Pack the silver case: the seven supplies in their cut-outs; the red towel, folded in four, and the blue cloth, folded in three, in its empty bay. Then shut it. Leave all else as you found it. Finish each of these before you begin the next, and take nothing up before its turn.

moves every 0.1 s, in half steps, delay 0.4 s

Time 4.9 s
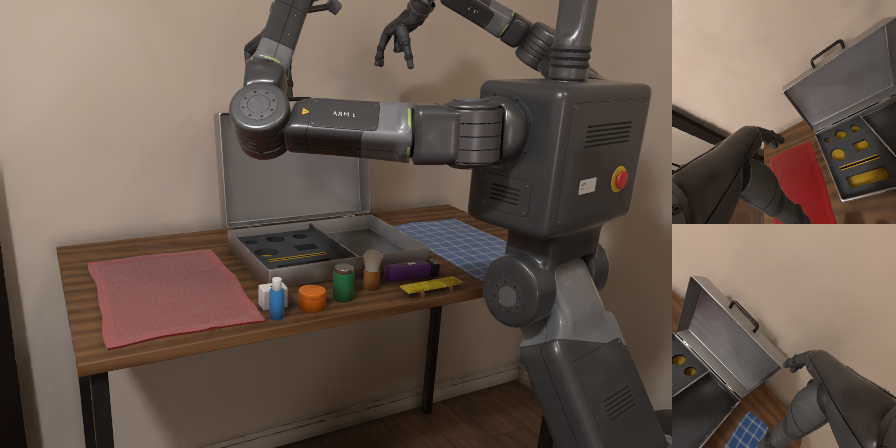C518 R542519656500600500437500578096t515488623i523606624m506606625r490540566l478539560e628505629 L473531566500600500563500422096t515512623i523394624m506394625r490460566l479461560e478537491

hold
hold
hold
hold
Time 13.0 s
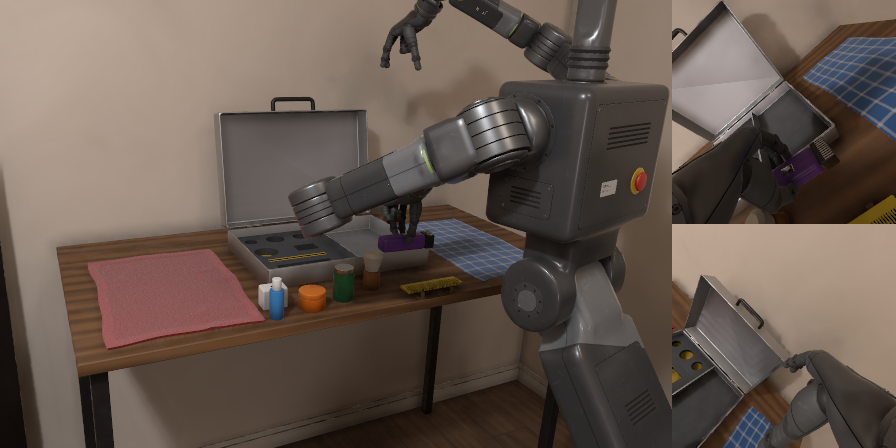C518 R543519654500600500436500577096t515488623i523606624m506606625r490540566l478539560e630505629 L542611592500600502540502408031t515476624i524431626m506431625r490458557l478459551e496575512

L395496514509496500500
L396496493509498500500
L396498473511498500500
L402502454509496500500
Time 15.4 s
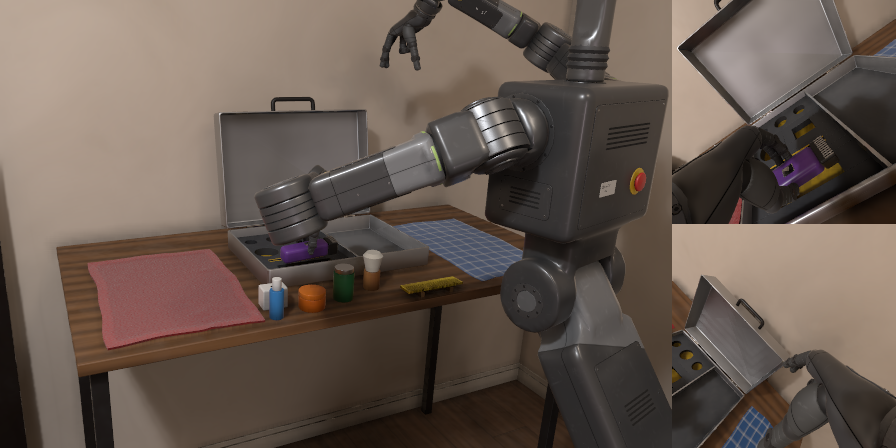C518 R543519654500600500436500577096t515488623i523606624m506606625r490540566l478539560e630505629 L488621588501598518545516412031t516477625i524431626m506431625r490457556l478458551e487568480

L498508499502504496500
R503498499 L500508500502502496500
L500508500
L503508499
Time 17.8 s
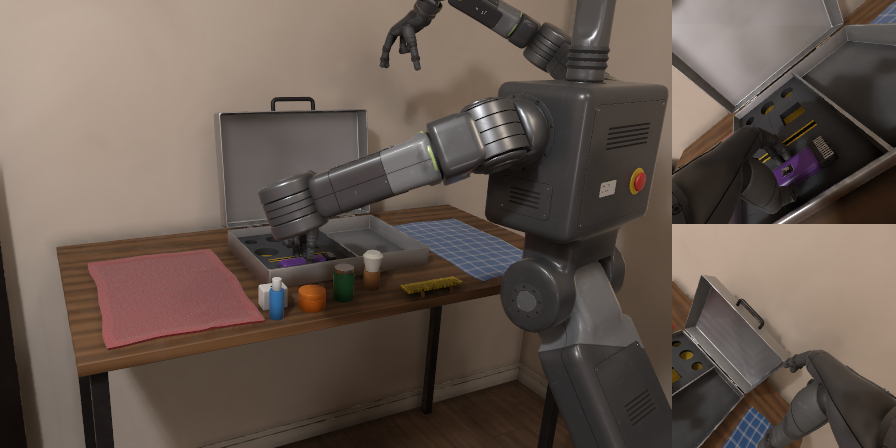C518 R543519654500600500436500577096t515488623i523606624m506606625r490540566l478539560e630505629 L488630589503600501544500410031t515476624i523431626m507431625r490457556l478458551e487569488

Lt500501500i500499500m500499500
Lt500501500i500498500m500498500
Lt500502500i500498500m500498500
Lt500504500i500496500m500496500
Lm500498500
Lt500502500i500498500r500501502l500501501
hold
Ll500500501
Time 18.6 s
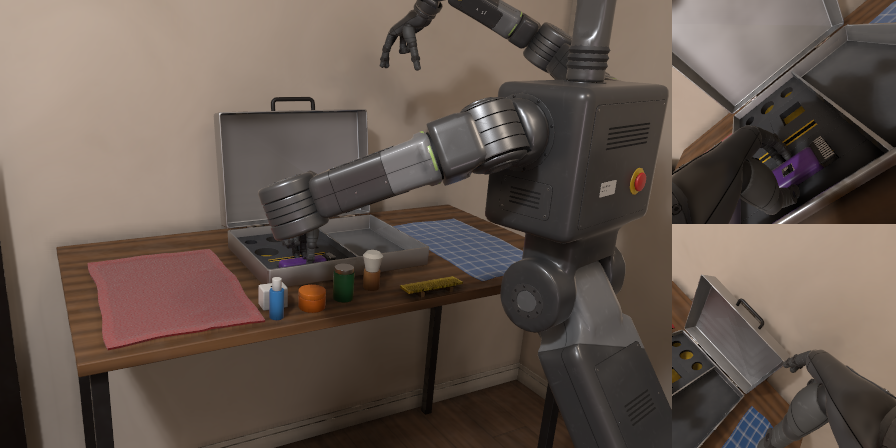C518 R543519654500600500436500577096t515488623i523606624m506606625r490540566l478539560e630505629 L487630588503600502543500410037t515480625i524428626m507428625r490457556l478458551e487569488

Lr500500501l500500501
L503496499
L503484499t500499500r500500502l501500502
L504470495499502502500t501500500i500499500m500498500r500502503
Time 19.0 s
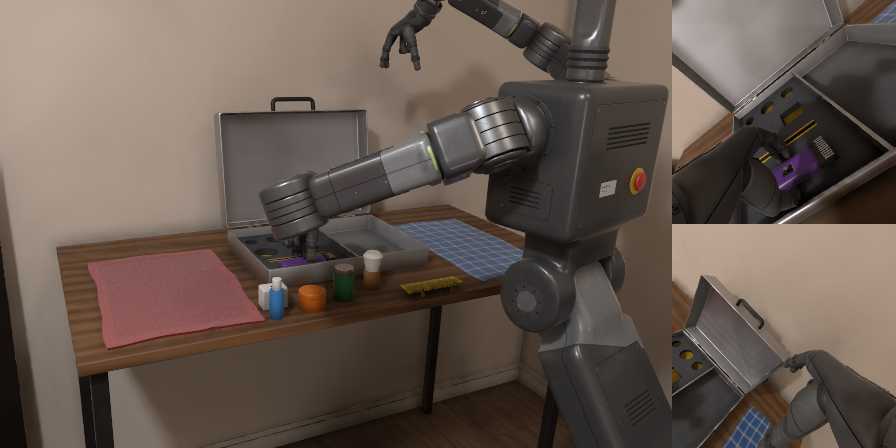C518 R543519654500600500436500577096t515488623i523606624m506606625r490540566l478539560e630505629 L487630588503600502543500410042t515482625i524425626m507426625r490458558l478459552e487569488

L516452479499506502500r500502504l501502503
L530442458499508502500t500501500i500498500m499497500r500502504l501502503
L546442437499512502500t500502500i500498500l500502503
L555448422499516502500r500500502l500500502e492462431
L562456411499520502500t500503500i500497500m500497500r500500502l500500502
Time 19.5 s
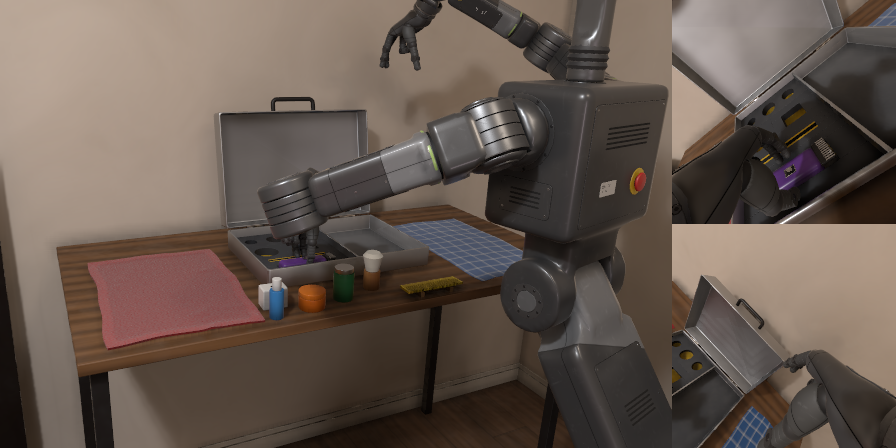C518 R543519654500600500436500577096t515488623i523606624m506606625r490540566l478539560e630505629 L488627588503600501543500410042t515482625i524425626m507425625r490459561l479459554e486567486

L561458413499520502500t500502500i500499500m500498500
L561466418497518501500t500504500i500497500m500496500l500500502
L555474426497516501500
L538496449498512499500
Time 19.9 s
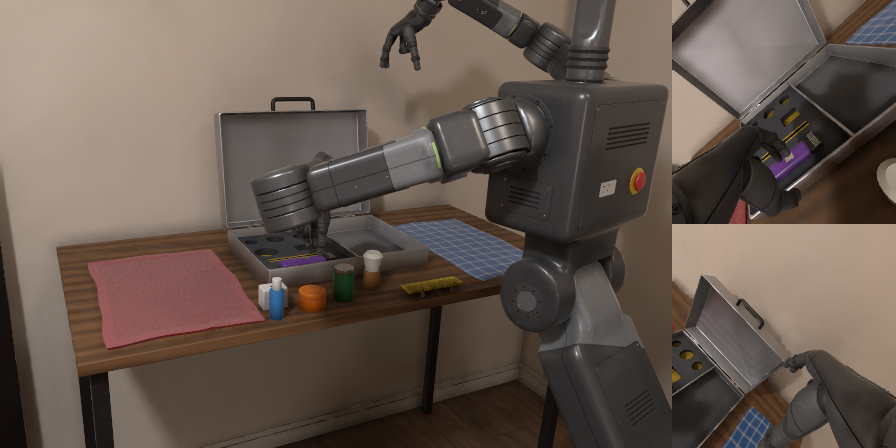C518 R543519654500600500436500577096t515488623i523606624m506606625r490540566l478539560e630505629 L497616575501600501534501406046t515484625i524423626m506423625r490460564l479461557e485560472

L520514474
L509518491
hold
hold
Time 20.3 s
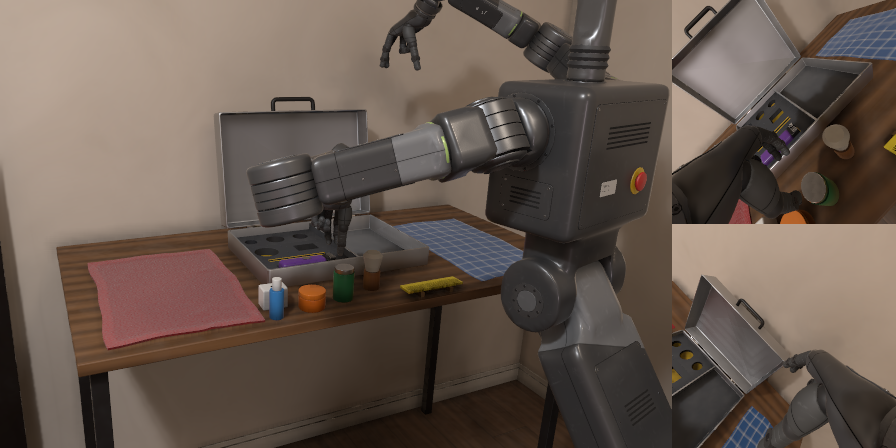C518 R543519654500600500436500577096t515488623i523606624m506606625r490540566l478539560e630505629 L508610559500600500523500403053t515487625i524420626m506419625r490460566l478461559e486555460

hold
hold
L504512502500502500500
L503526503501502503500
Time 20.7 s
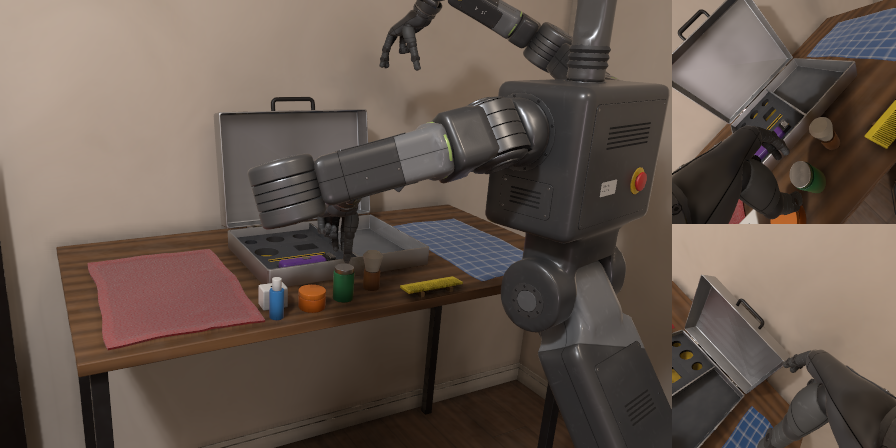C518 R543519654500600500436500577096t515488623i523606624m506606625r490540566l478539560e630505629 L509613557500600500521500402054t515488625i524419626m506418625r490460566l478461560e487555459

L504542502
L504548500
L503546499
L502536501
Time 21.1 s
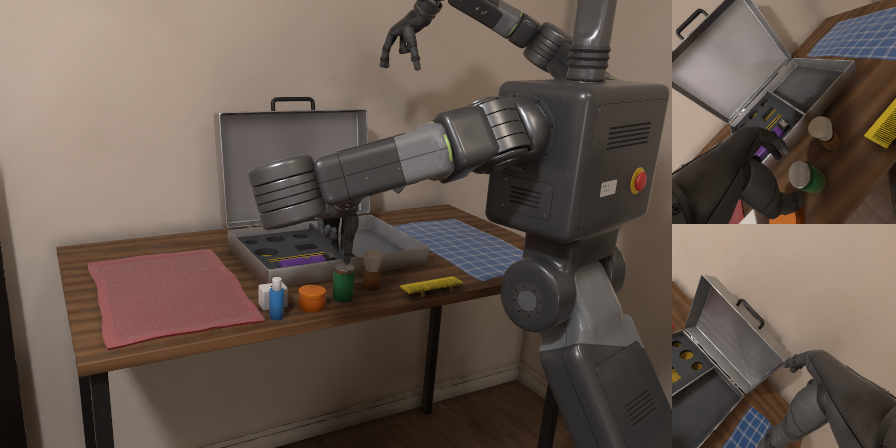C518 R543519654500600500436500577096t515488623i523606624m506606625r490540566l478539560e630505629 L509615557500600500520500402054t515488625i524419626m506418625r490460566l478461560e487557460

L503520499
hold
hold
Lt500496500i500503500m500503500
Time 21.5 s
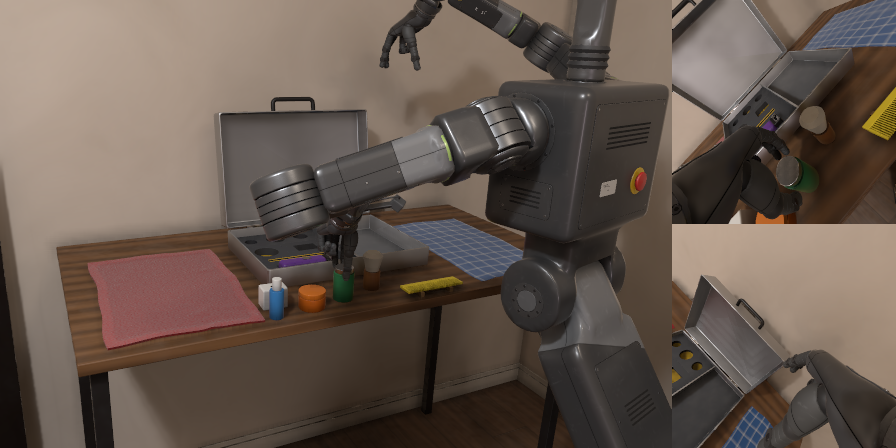C518 R543519654500600500436500577096t515488623i523606624m506606625r490540566l478539560e630505629 L510624557500600500520500402054t515488625i524419626m506418625r490460566l478461560e488561461

Lt500494500i500505500m500505500
Lt500494500i500505500
Lt500495500i500506500m500505500
Lt500496500i500506500m500505500
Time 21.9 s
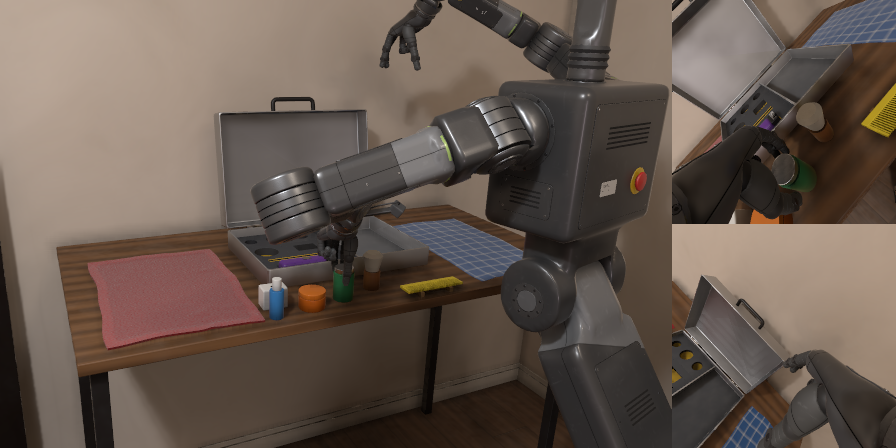C518 R543519654500600500436500577096t515488623i523606624m506606625r490540566l478539560e630505629 L510626557500600500520500402053t515487625i524420626m506419625r490460566l478461560e488561461

Lt500501500i500501500m500505500
Lm500505500
Lt500498499i499503499m501500500
Lt500491498i499505499m500501499r500499500l501499499
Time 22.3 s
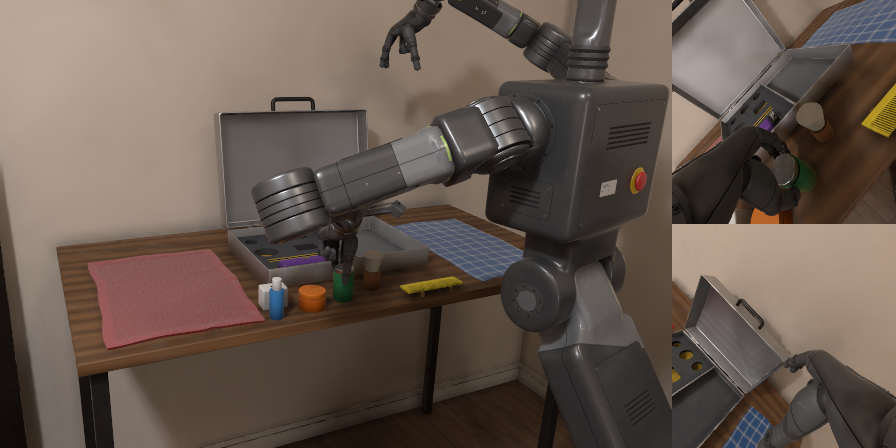C518 R543519654500600500436500577096t515488623i523606624m506606625r490540566l478539560e630505629 L510626557499600500520500402042t515482625i524425626m506426625r490460566l478461560e488561461

Lt501485498i499507499m500503499r500500498l501499498
Lt501483497i499509499m500506498r500500497l501500497
Lr500500497l500500497
L502496501m500507498r500500497
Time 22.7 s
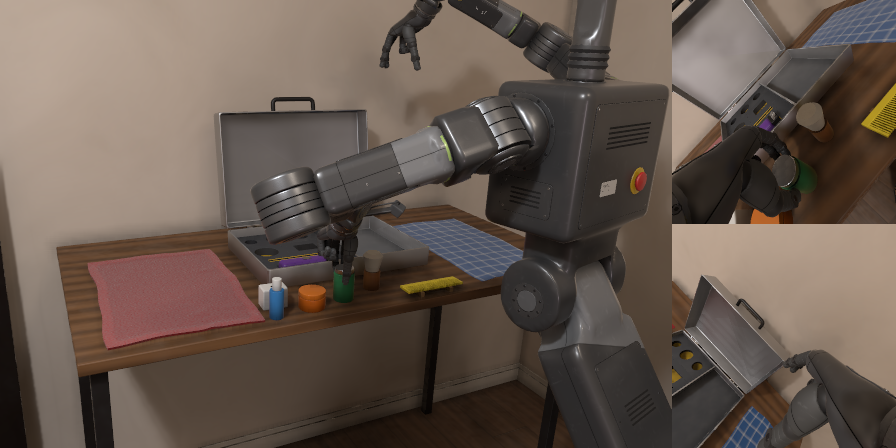C518 R543519654500600500436500577096t515488623i523606624m506606625r490540566l478539560e630505629 L510626557499600500520500402041t515483624i524426625m506427625r490460566l479461559e488561461

L502484501r500500497l500500498
L501466503r500500497l501499498
L494440513500498500500e490476509
L484424530500494500500i499509498r500499497l500499498e485476524
